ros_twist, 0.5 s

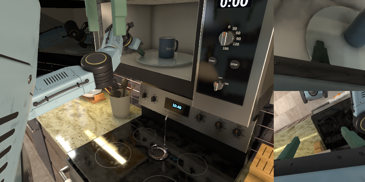R 287 53 730, 0 0 -100, 0 100 0, 110. L 677 513 558, 79 16 -59, 19 -98 0, 0. Camera 147 -283 749, 48 78 -39, 85 -53 -2

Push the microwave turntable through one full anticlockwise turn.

right_twist: {linear: {x: 0.000, y: 0.000, z: 0.000}, angular: {x: 0.00, y: 0.00, z: 0.00}}
right_gripper: {position: 0.110}
left_twist: {linear: {x: -0.036, y: -0.035, z: -0.013}, angular: {x: 0.00, y: 0.00, z: -0.04}}
left_gripper: {position: 0.000}
